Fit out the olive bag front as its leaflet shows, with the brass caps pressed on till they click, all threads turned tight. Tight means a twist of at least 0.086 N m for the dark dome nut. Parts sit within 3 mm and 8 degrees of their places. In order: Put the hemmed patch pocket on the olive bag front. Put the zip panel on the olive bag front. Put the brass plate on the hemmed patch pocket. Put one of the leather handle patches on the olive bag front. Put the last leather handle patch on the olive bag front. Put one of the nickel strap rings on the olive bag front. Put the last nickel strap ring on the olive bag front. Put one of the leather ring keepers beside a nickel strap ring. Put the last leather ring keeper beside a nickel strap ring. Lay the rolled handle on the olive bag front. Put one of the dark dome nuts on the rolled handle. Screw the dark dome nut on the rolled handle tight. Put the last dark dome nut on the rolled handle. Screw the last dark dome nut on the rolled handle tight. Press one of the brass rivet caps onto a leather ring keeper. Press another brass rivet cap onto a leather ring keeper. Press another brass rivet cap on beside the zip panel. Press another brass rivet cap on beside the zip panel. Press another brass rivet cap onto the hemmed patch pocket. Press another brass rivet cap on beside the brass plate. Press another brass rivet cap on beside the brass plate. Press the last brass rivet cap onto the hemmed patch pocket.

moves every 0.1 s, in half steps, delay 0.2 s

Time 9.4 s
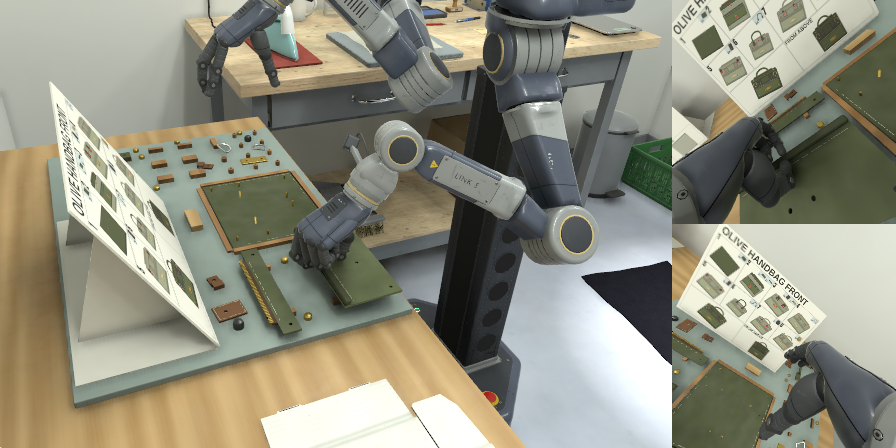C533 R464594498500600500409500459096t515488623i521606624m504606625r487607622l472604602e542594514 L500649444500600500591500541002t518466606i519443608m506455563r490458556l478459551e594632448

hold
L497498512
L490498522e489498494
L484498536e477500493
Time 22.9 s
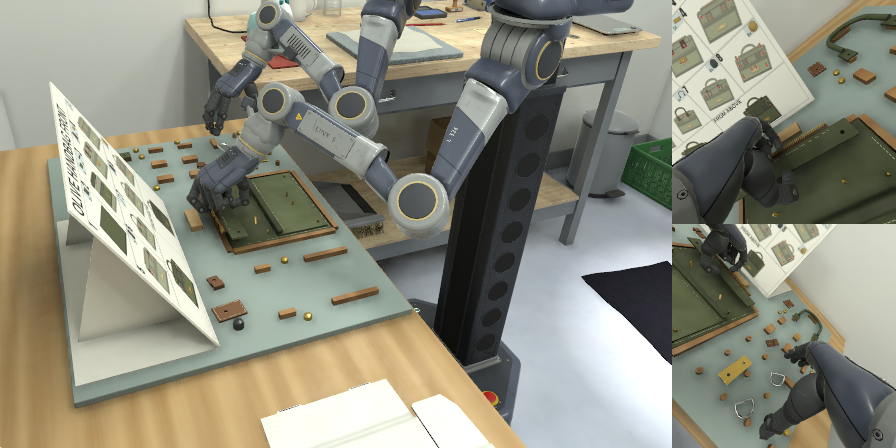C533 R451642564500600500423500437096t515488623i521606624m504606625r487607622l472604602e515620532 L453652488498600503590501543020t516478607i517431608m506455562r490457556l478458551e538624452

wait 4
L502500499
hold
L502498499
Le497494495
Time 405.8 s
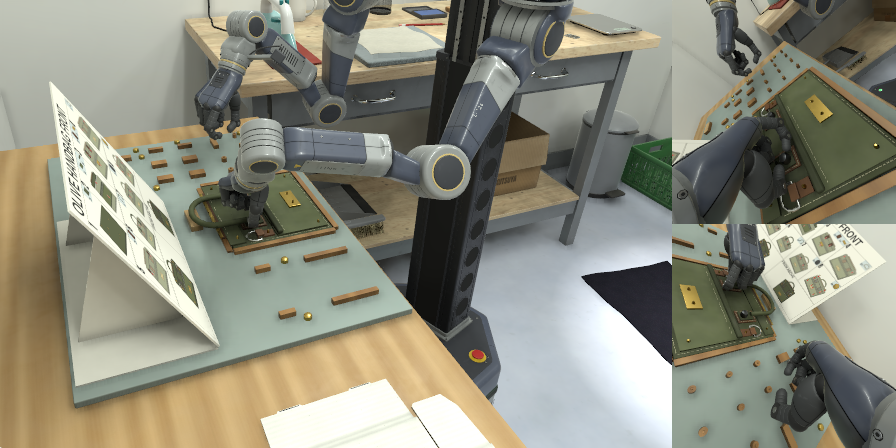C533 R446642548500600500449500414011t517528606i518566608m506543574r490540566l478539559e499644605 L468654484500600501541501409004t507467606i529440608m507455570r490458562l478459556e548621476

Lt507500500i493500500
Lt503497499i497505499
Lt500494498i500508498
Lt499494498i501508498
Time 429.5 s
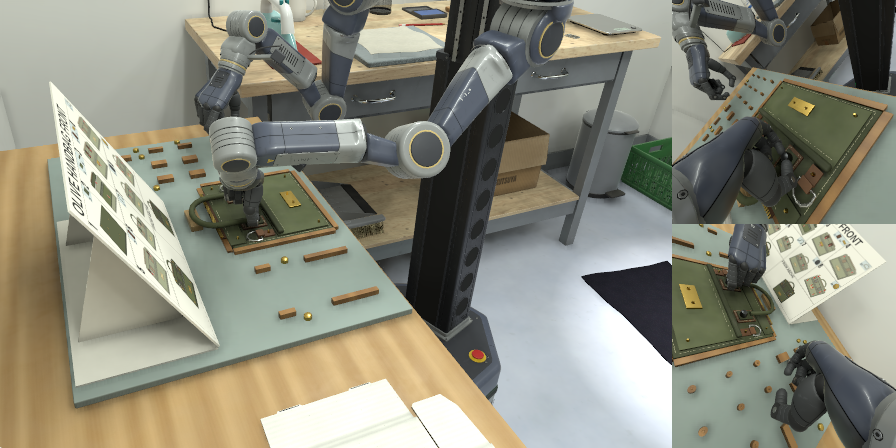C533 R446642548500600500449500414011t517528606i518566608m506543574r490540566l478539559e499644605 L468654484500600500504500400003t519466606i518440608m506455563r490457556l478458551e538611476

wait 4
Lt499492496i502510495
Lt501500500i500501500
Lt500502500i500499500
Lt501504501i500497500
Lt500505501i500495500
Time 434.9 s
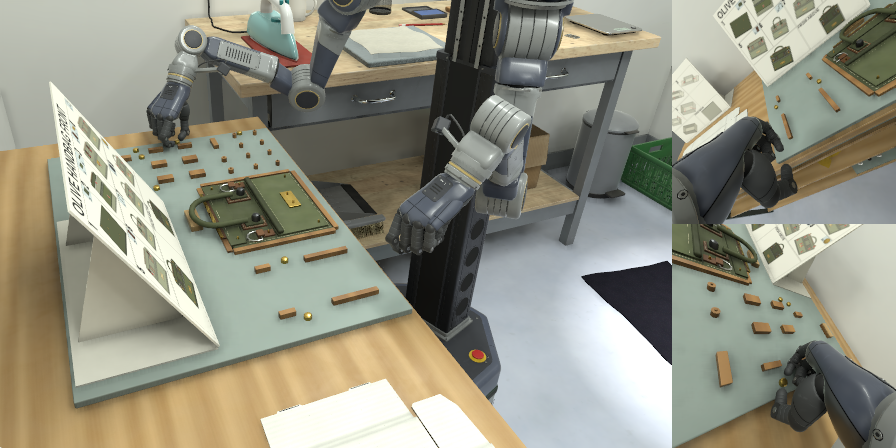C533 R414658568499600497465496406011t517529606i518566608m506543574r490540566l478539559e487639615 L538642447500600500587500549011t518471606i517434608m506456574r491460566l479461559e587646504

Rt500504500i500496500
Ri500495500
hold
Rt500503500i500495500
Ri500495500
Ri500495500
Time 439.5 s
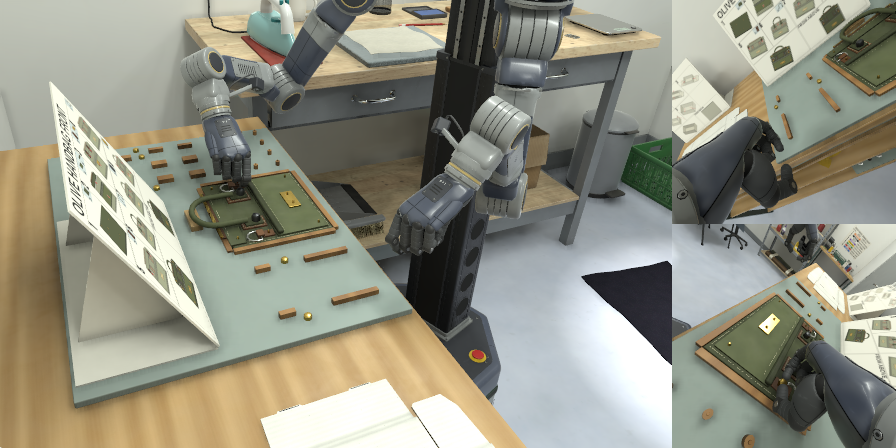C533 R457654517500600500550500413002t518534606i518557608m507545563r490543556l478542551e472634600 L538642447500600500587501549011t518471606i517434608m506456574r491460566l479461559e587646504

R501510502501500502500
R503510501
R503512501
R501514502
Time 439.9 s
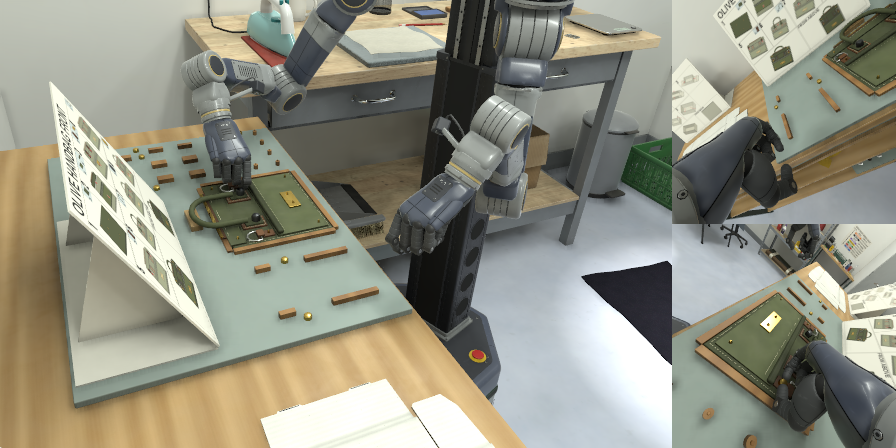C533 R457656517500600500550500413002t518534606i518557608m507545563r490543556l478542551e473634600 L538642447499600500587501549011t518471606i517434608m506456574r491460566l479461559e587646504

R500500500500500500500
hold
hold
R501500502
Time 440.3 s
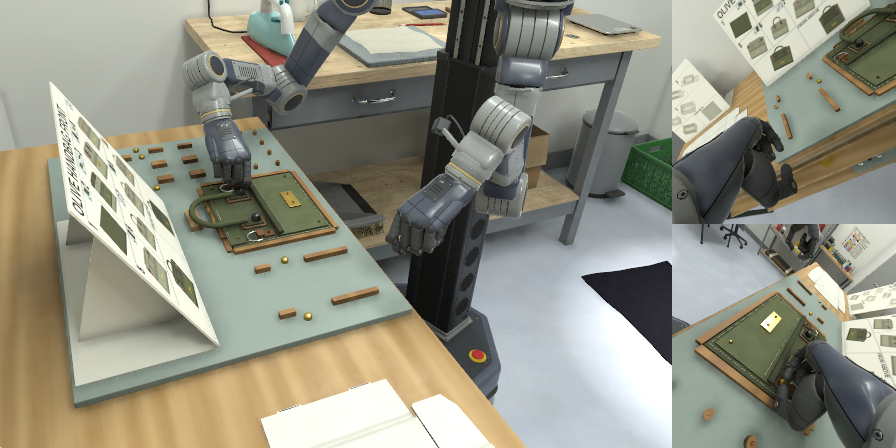C533 R457656517500600499550499413002t518534606i519557608m507545563r490543556l478542551e473635600 L538642447500600500587501549011t518471606i517434608m506456574r491460566l479461559e587646504

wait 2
Rt500512494i502488493
R501500502502500499500t500506497i501495497
Rt500499500i499500500
Rt499498500i495502500
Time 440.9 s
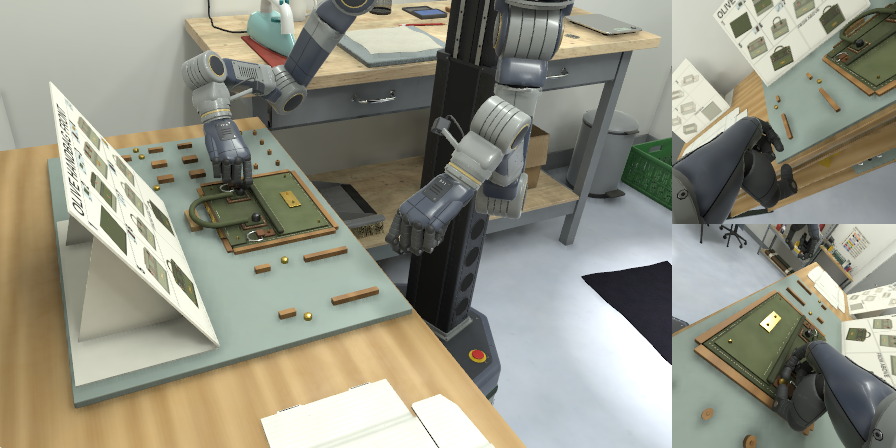C533 R456656517500600499550499413002t519534606i523557608m507545563r490543556l478542551e473635600 L538642447500600500587501549011t518471606i517434608m506456574r491460566l479461559e587646504

R503500503501498502500t500496500i498503500
Ri499503500
hold
Rt500501500i499503500
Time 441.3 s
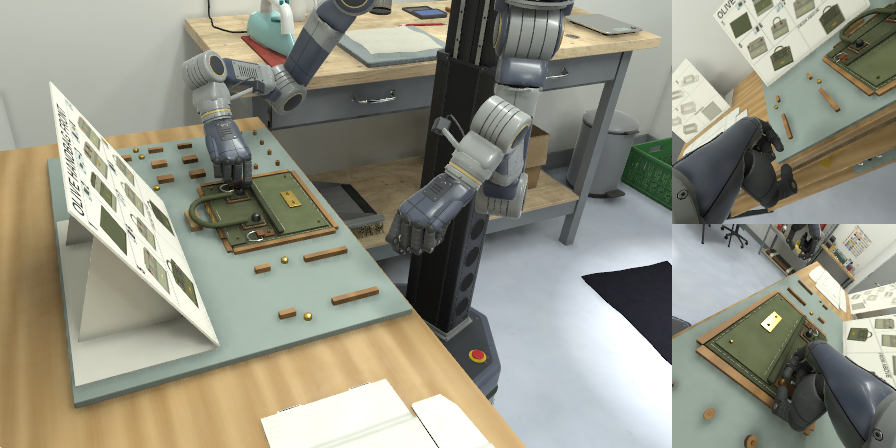C533 R457656517500600500550500414005t518531606i519558608m507545563r490543556l478542551e473635600 L538642447499600500587501549011t518471606i517434608m506456574r491460566l479461559e587646504

Rt500501500
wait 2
R502496499t500496500i499508500m500499503r500499502l500499501
R500490500i499509501m500499506r500497503l501497503
R498482501i499509501r500498506l501498505
R493476499500504500500i499506501m500500506r500499504
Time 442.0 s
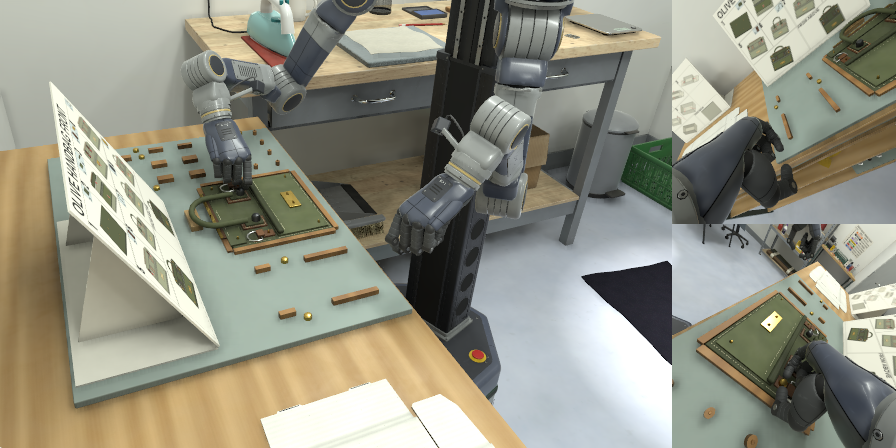C533 R457656517500600500550500414007t518531606i518560607m507545563r490543556l478542551e473634600 L538642447500600500587501549011t518471606i517434608m506456574r491460566l479461559e587646504

R471480500499514498500t499500500i499502500m500500506r500500503
R446486503497522499500i500497500r500500502l500500502
R420494504497532499500r500500502
R400500502498542501500i500496500m500500501r500500502l500500502
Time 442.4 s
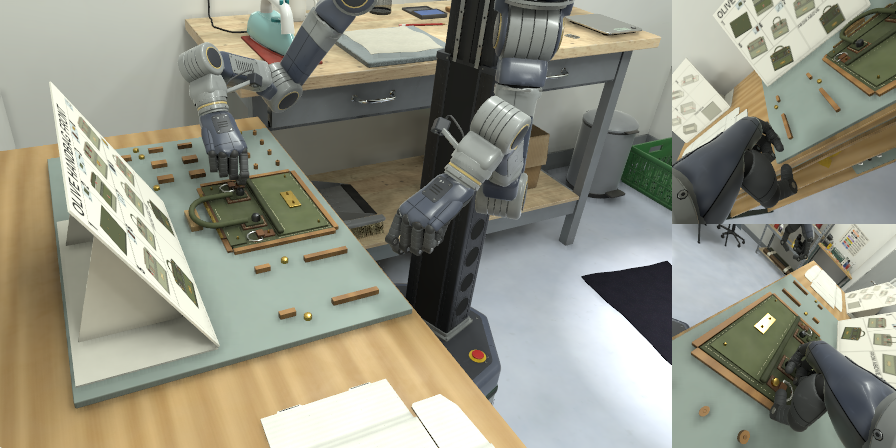C533 R454651517500600500546500411015t518527606i517570608m507544571r490540561l479539556e470633599 L538642447500600500587501549011t518471606i517434608m506456574r491460566l479461559e587646504

R393504501498546501500i500498500r500500502l500500502
R393504503498544501500r500500502
R397504501496540502500r500500502e474478497
R404502498496536502500
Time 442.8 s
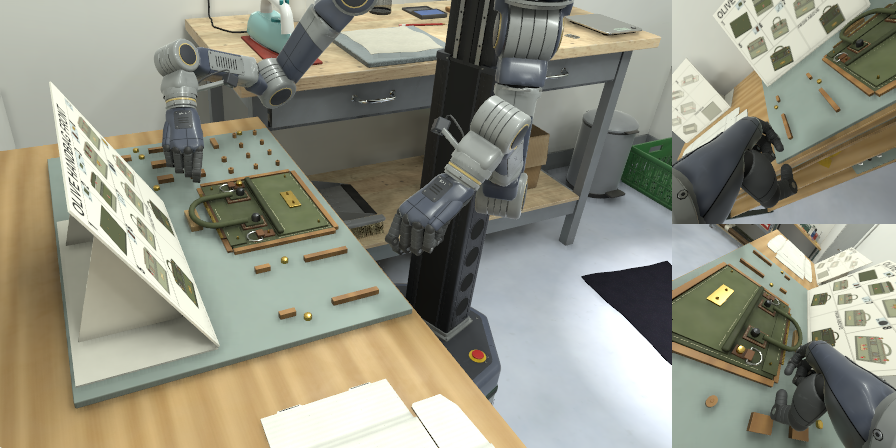C533 R433651517501600499519498402013t517528606i517566608m507544574r490540564l479539558e467630599 L538642447500600500587501549011t518471606i517434608m506456574r491460566l479461559e587646504

R421502492498526501500
R441500488499514503500
R462498489499506503500
R479498492
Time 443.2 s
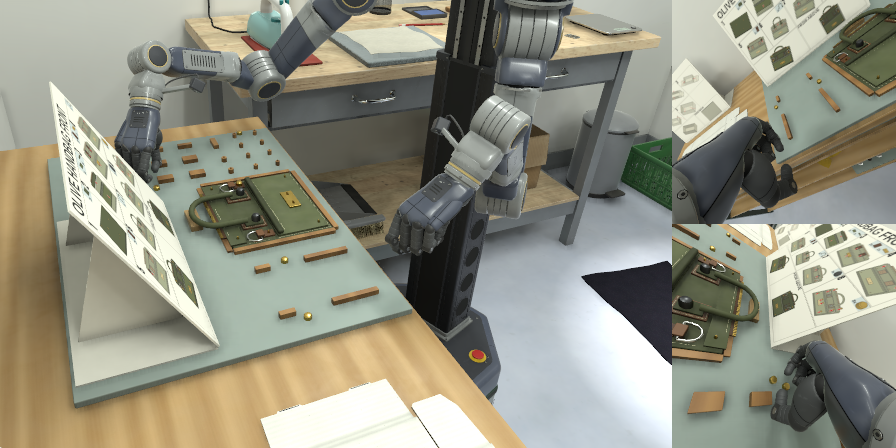C533 R412652516501600497492497400012t517528606i517566608m507544574r490540566l478539559e461625597 L538642447500600500587501549011t518471606i517434608m506456574r491460566l479461559e587646504

R492498497
R500498500
hold
hold
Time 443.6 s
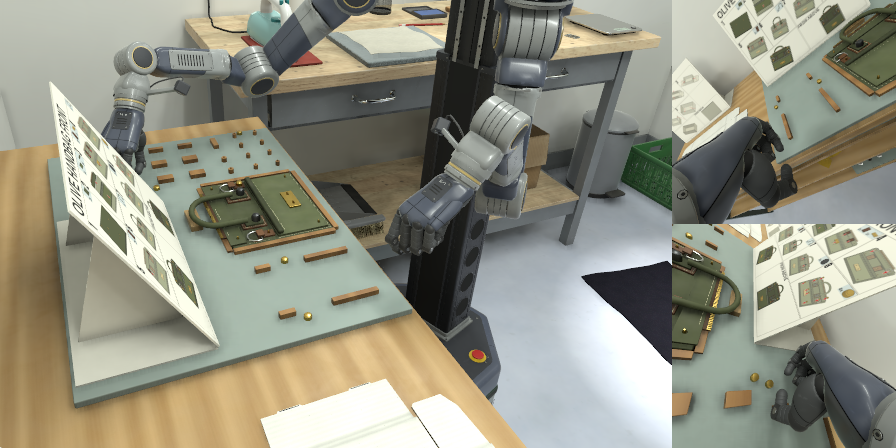C533 R405652514500600496490497401012t517528606i517566608m507544574r490540566l478539559e458622594 L538642447500600500587501549011t518471606i517434608m506456574r491460566l479461559e587646504

R503488501
R503476501
R501470502
R501472502
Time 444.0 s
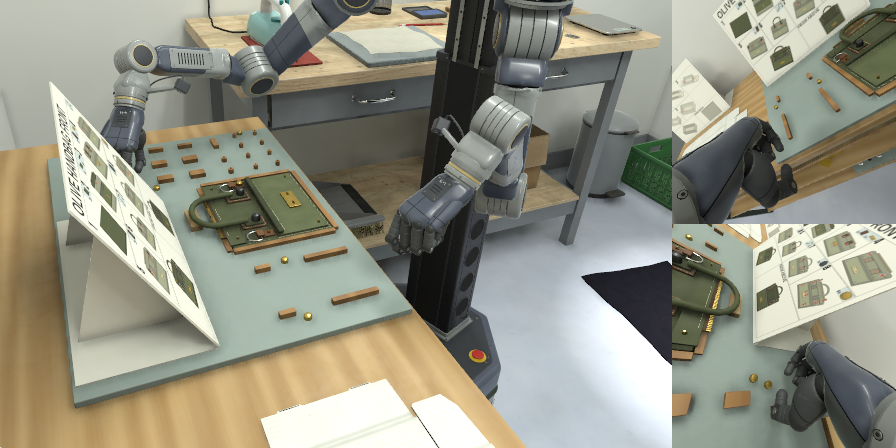C533 R405651514500600496490496401012t517528606i517566608m507544574r490540566l478539559e458622594 L538642447500600500587500549011t518471606i517434608m506456574r491460566l479461559e587646504

R502482499
hold
R503498501
hold
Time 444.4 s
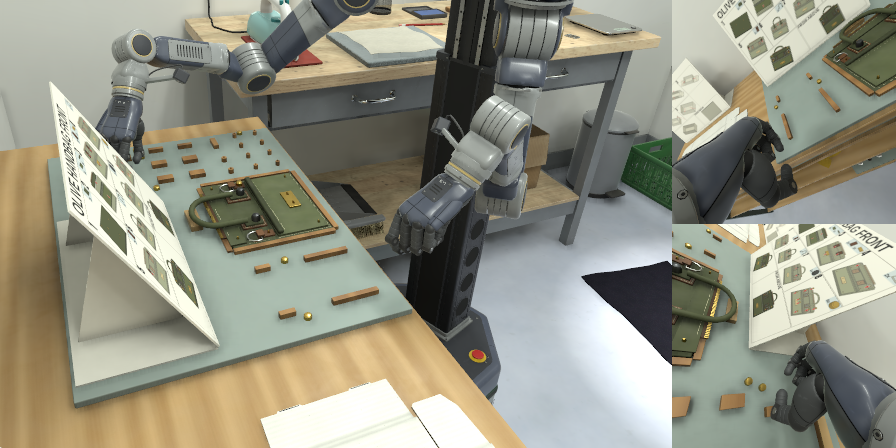C533 R405646514500600496490496401012t517528606i517566608m507544574r490540566l478539559e456620594 L538642447500600500587501549011t518471606i517434608m506456574r491460566l479461559e587646504

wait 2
Rt504502502i500503501m500500502
Rt525514503i498519508m499502517r500499505l500500502
Rt543532496i500544508m497526545r498509535l500499514
Rt545549482i503563496m497578545r493551554l493521540
Rt524557470i510557482m499606510r493595533l483565537
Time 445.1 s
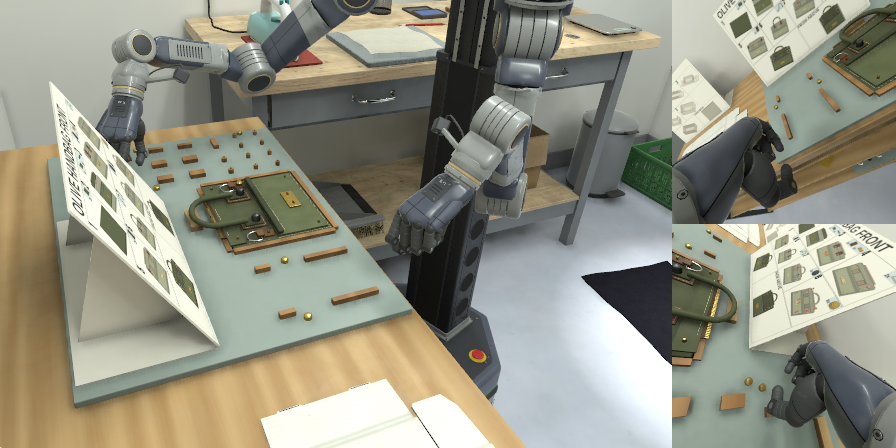C533 R405646514500600496490496401011t531534610i516577614m506544584r490539569l478539560e456620594 L538642447500600500587501549011t518471606i517434608m506456574r491460566l479461559e587646504

Rt498550467r494596498l479579514
Rt488531478i507513489r498560477l486561490
Rt490512491i502499501m500508493l496524486
Rt497494506i495477519m499479514r500495503l500505496
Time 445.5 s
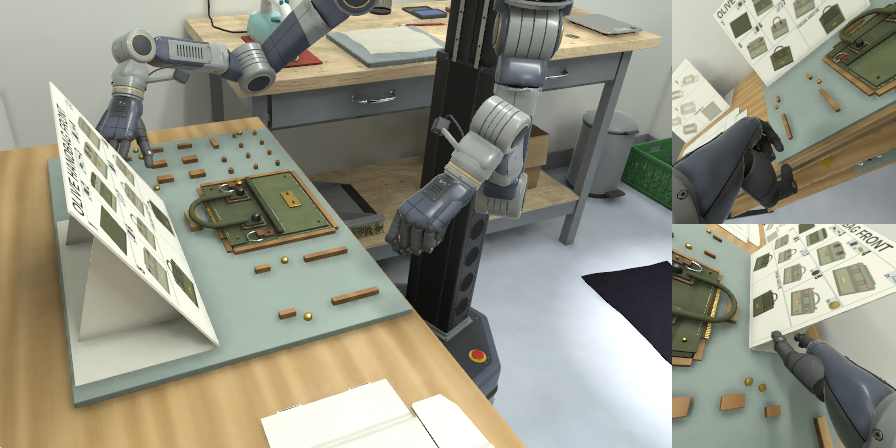C533 R405646514500600496490496401033t565597577i525641600m504648607r483634608l460606599e456620594 L538642447500600500587500549011t518471606i517434608m506456574r491460566l479461559e587646504

Rt494477514i491445529m499432520r503450521l503480512
Rt484463514i492420522m501401488r506408502l510443510
Rt471455503i497432509m503417459r507410463l517424481
Rt471462495i500460499m502458455r505445451l514443459
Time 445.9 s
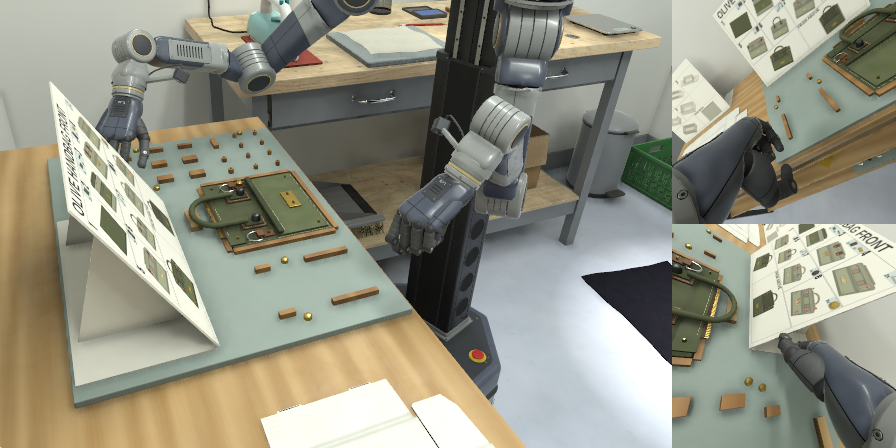C533 R405646514500600496490496401002t555590585i519607623m503607625r484615617l461607598e456620594 L538642447500600500587501549011t518471606i517434608m506456574r491460566l479461559e587646504

Rt480475496m501490477l510477460
Rt491489497m500498493
Ri500496499m500500495r500500494
R509498500500502500500t499499498i500496499r500501495
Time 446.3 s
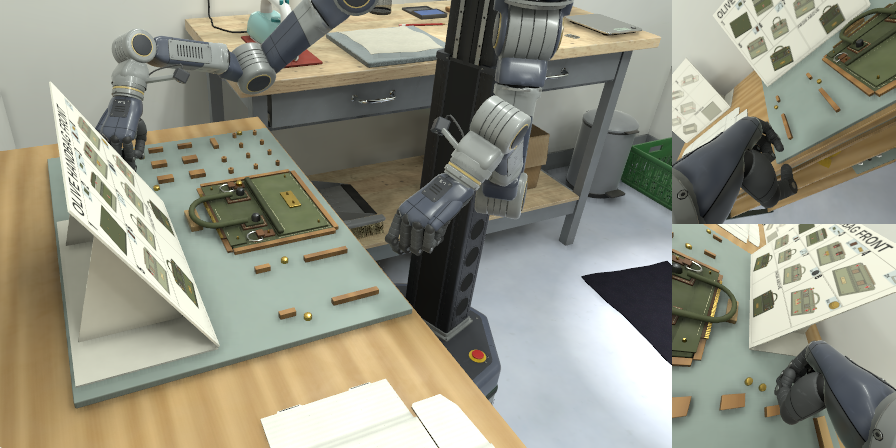C533 R405646514500600496490496401000t524546584i517553626m506543579r490540572l477539563e456620594 L538642447500600500587501549011t518471606i517434608m506456574r491460566l479461559e587646504

R523498502500506500500t499499498
R546502503502512499500
R570504503503518501500t498500499
R587504502503522501500
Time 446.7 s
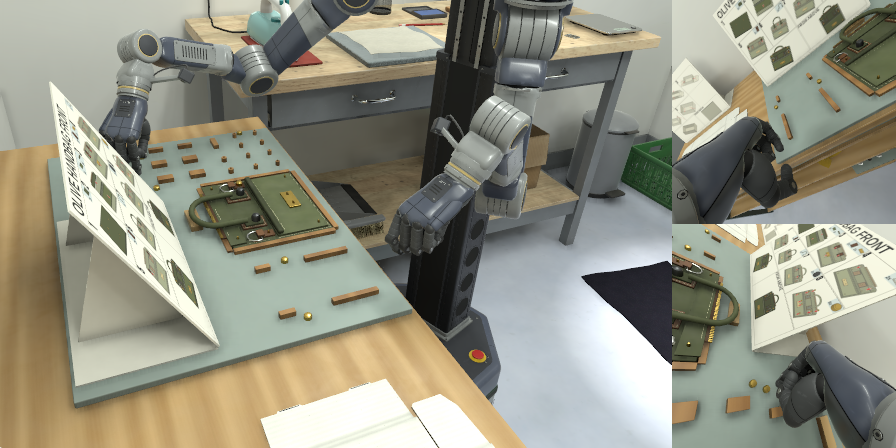C533 R409646514500600497486497401000t523544581i517549625m506544575r490540566l478539560e458622595 L538642447500600500587500549011t518471606i517434608m506456574r491460566l479461559e587646504

R593504501502524499500e551542516
R594504503504524498500
R589504503504524498500
R573504501502520499500
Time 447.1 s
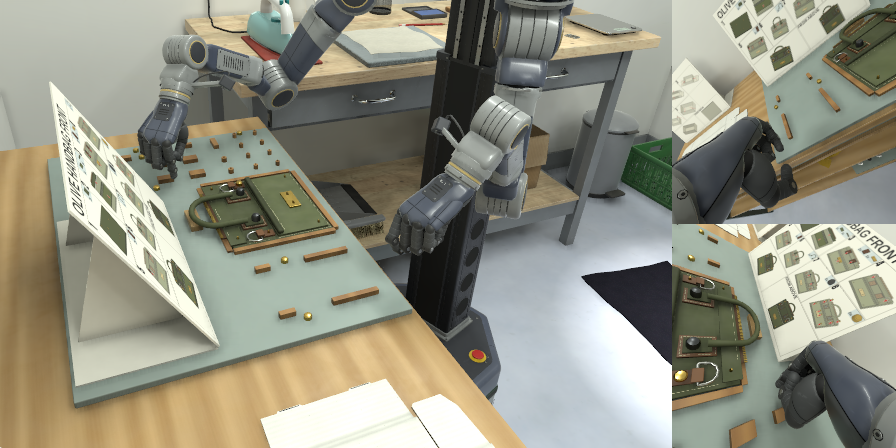C533 R428647515499600498470498405000t521545581i517548625m506544575r490540566l478539560e468631599 L538642447500600500587500549011t518471606i517434608m506456574r491460566l479461559e587646504

R552502502502514499500
R532502503502508499500
R513500500
hold
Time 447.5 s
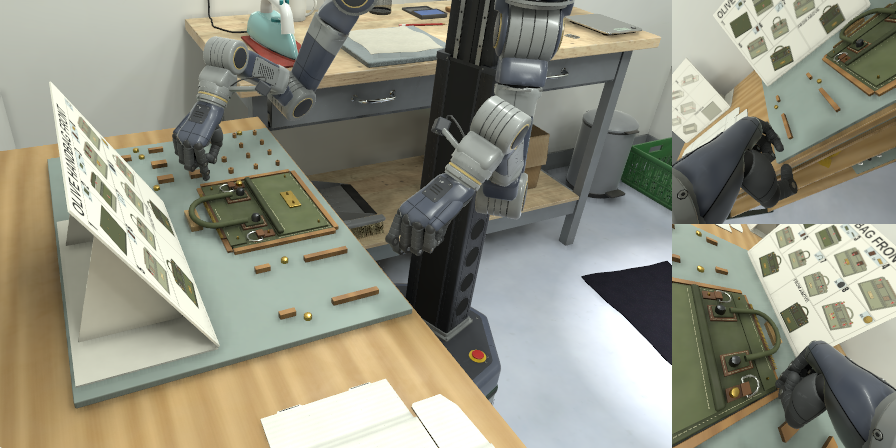C533 R441648515499600500457499410000t521545581i517548625m506544575r490540566l478539560e479638599 L538642447500600500587501549011t518471606i517434608m506456574r491460566l479461559e587646504

hold
hold
R509500496
R519500489
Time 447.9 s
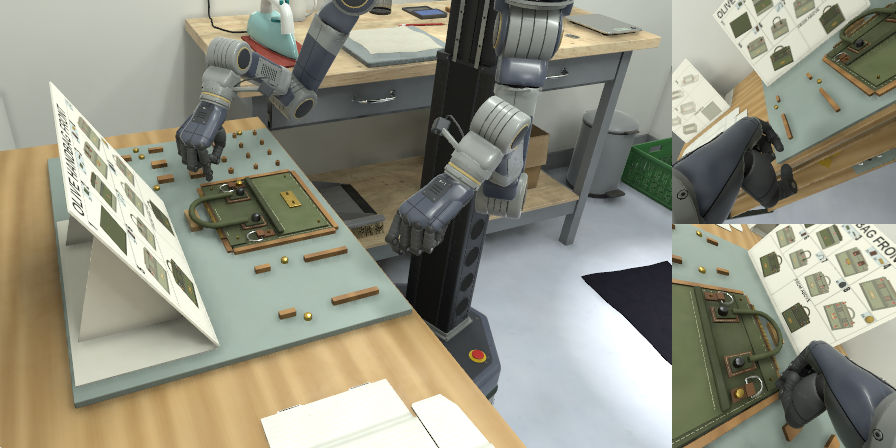C533 R443648515500600500456500410000t521545581i517548625m506544575r490540566l478539560e480638599 L538642447500600500587500549011t518471606i517434608m506456574r491460566l479461559e587646504

R529498482
R535500480
R528506485
R518510492
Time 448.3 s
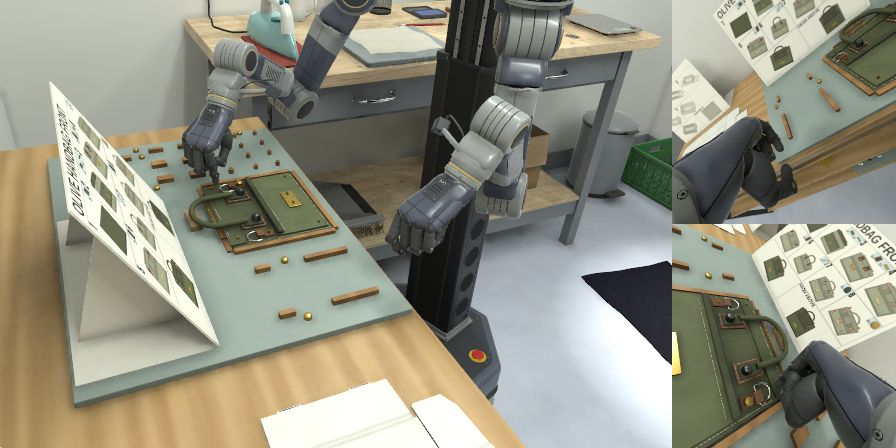C533 R447648512500600500456500410000t521545581i517548625m506544575r490540566l478539560e480639597 L538642447500600500587501549011t518471606i517434608m506456574r491460566l479461559e587646504

R509512496
R502514499
R501512502
R501506502
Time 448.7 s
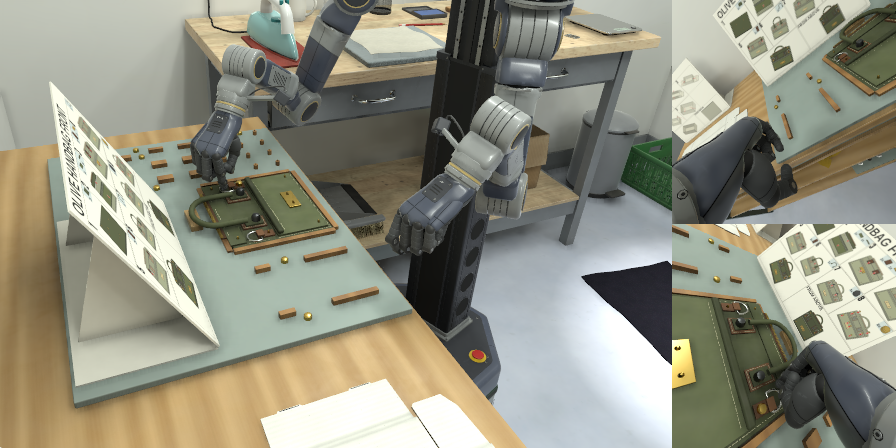C533 R450651510500600500456500410000t521545581i517548625m506544575r490540566l478539560e482640596 L538642447500600500587501549011t518471606i517434608m506456574r491460566l479461559e587646504

R501502502
hold
hold
hold
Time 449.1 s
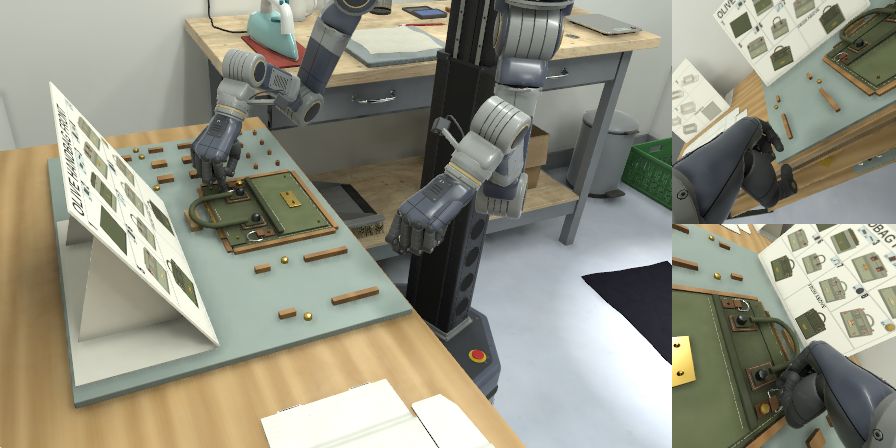C533 R450652510500600500456500410000t521545581i517548625m506544575r490540566l478539560e484640597 L538642447500600500587501549011t518471606i517434608m506456574r491460566l479461559e587646504

hold
hold
R501498502
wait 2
R500498504
hold
R500500504
R501500506
hold
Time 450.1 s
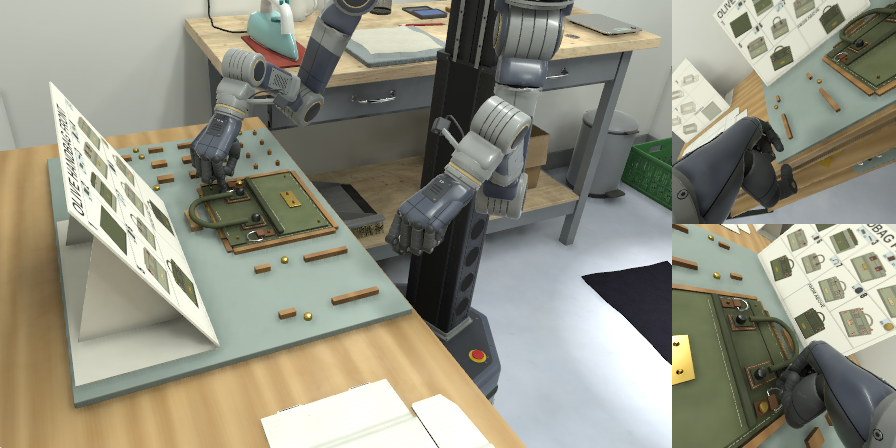C533 R450652511500600500456500410000t521545581i517548625m506544575r490540566l478539560e484641597 L538642447500600500587501549011t518471606i517434608m506456574r491460566l479461559e587646504

R501498502
hold
hold
R503496501
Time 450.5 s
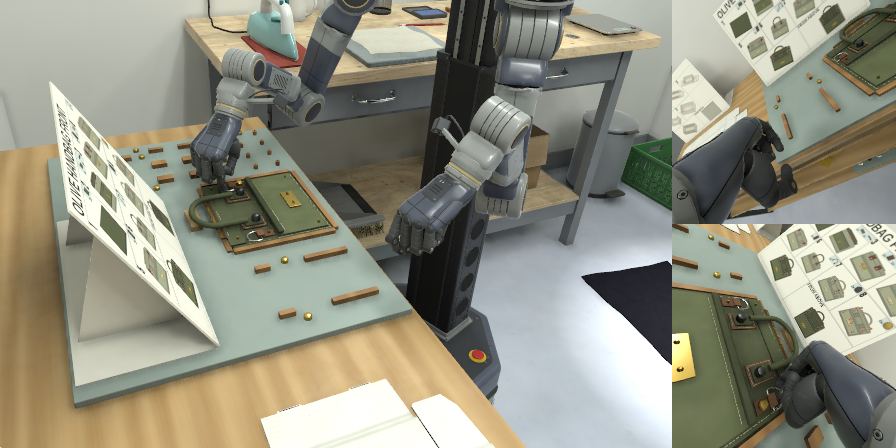C533 R450652511500600500456500410000t521545581i517548625m506544575r490540566l478539560e484641597 L538642447500600500587501549011t518471606i517434608m506456574r491460566l479461559e587646504

R501492502
R499484503
R494480505
R482484513
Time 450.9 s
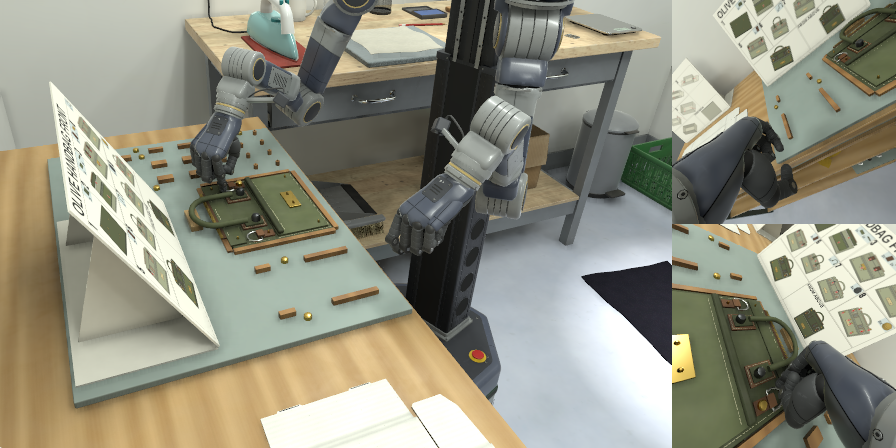C533 R450651511500600500456500410000t521545581i517548625m506544575r490540566l478539560e484640597 L538642447500600500587501549011t518471606i517434608m506456574r491460566l479461559e587646504

R470490521
R470496521e485492511
R477498517
R489498510
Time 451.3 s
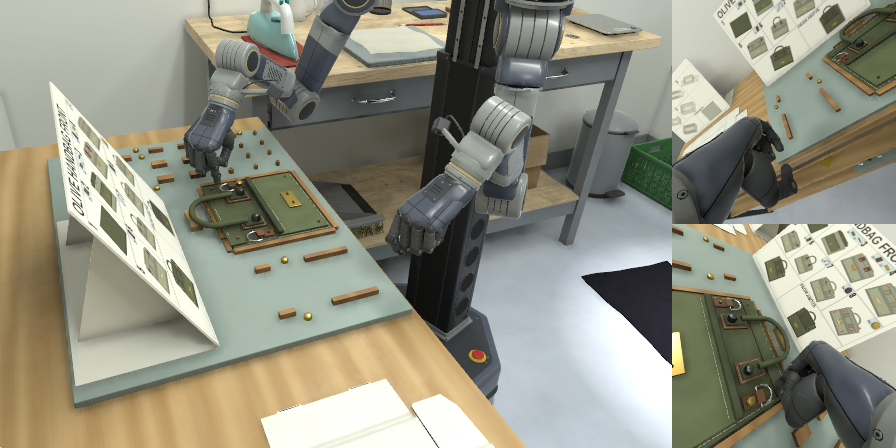C533 R446648514500600500456500410000t521545581i517548625m506544575r490540566l478539560e481639597 L538642447500600500587501549011t518471606i517434608m506456574r491460566l479461559e587646504

hold
hold
R501500502t500500502i499503501
Rt499498517i498517503
Rt497481538i497537504
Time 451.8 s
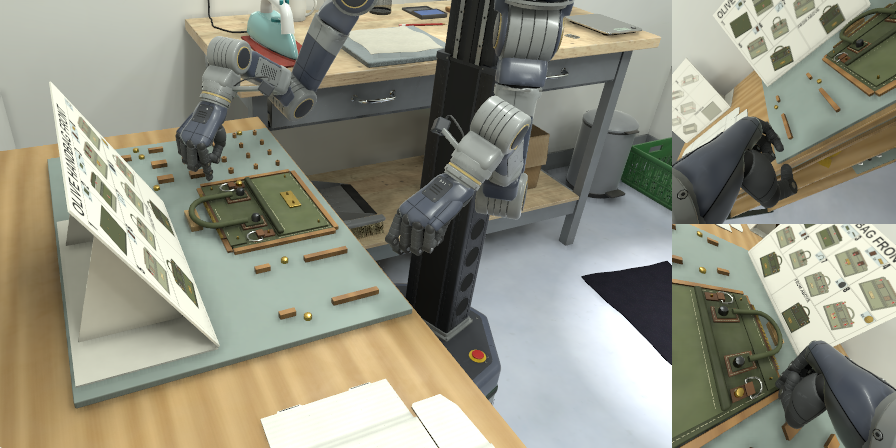C533 R443648516500600500456500410000t521545581i517548625m506544575r490540566l478539560e479638599 L538642447500600500587501549011t518471606i517434608m506456574r491460566l479461559e587646504

Rt495458541i498545501l501500499
Rt496447526i500544496
Rt498461508
Rt499479497l501500500
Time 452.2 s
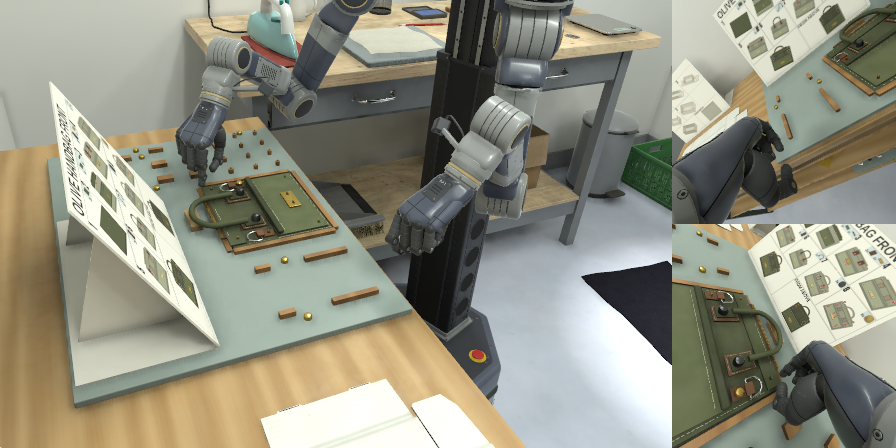C533 R443648516500600500456500410004t519537608i515570629m506544575r490540566l478539560e480638599 L538642447500600500587501549011t518471606i517434608m506456574r491460566l479461559e587646504

Rt499493498
Rt499496499
hold
hold
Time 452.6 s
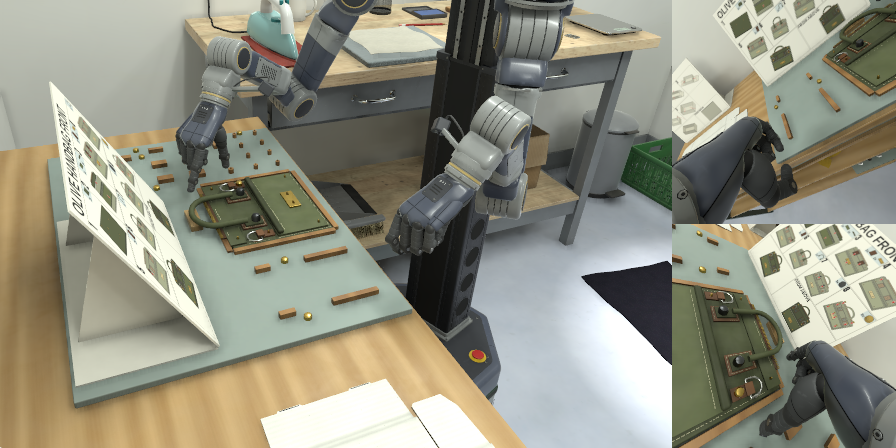C533 R443648516500600500456500410070t516489623i515605624m506544575r490540566l479539559e480638599 L538642447500600500587501549011t518471606i517434608m506456574r491460566l479461559e587646504

R484500503500496500500t500512502i499492502
R463502506500490500500i499489502
R436506510498484501500t500513501i500488501
R412508514496478502500t500509500i500488495
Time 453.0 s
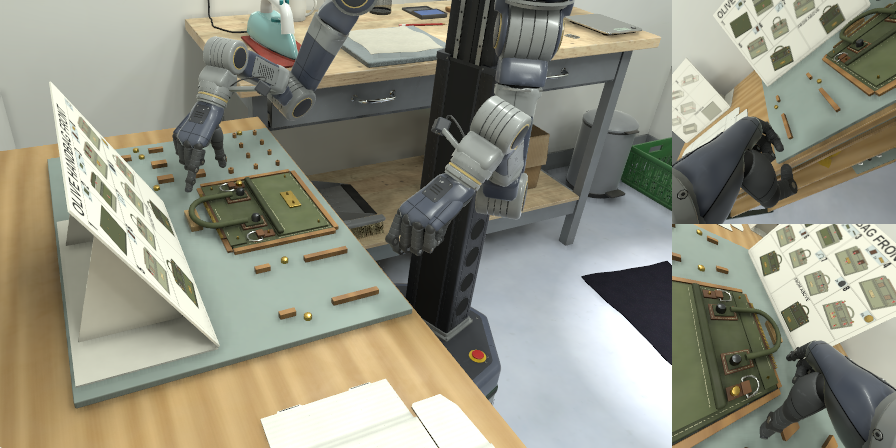C533 R440648516500600500459500409066t515492624i515601625m506544575r490540566l479539559e479638599 L538642447499600500587501549011t518471606i517434608m506456574r491460566l479461559e587646504

R398508519496474500500i500490491
R394508518497474499500i501487483
R402508512498476501500t500499497i501489486
R420508504496478502500t500504493i501490491
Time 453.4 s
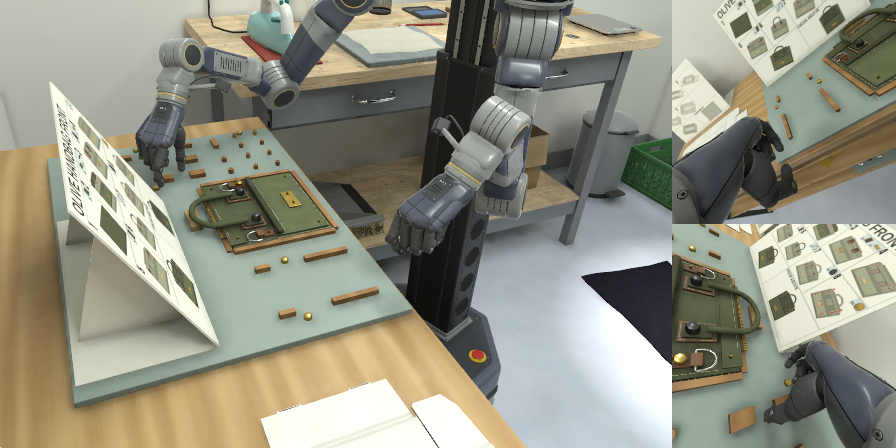C533 R420650519500600499475499403044t515505626i515585619m506544575r490540566l479539559e469632600 L538642447500600500587501549011t518471606i517434608m506456574r491460566l479461559e587646504

R453504489496484502500t501510486i501490498
R483500477498492501500t501511484i501495500
R501500478t501510487i501495500
R508500483t501509494i501496500
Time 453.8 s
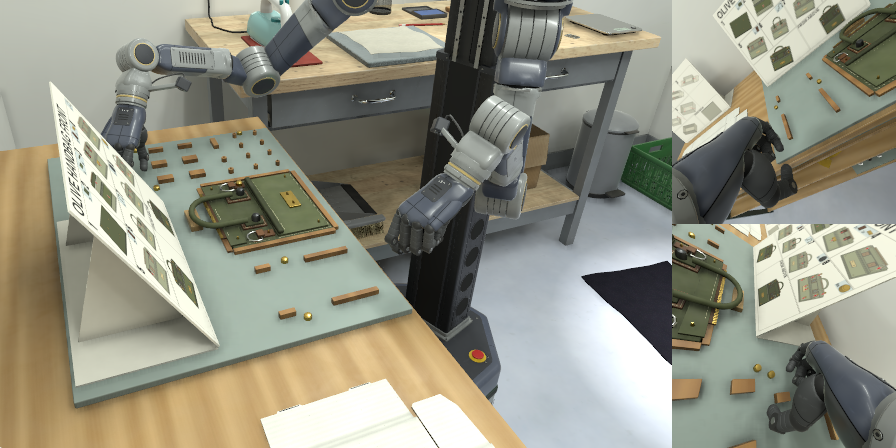C533 R405652518501600497489497401031t516512616i517571608m506544575r490540566l479539559e459623597 L538642447500600500587501549011t518471606i517434608m506456574r491460566l479461559e587646504

R507498490t501510498i500496500
Rt500503499i500498499m500500499
Rt500504498i501494497m500500497r500500498l500501498
Rt500502500i500499500m501500500r500499500l500501500
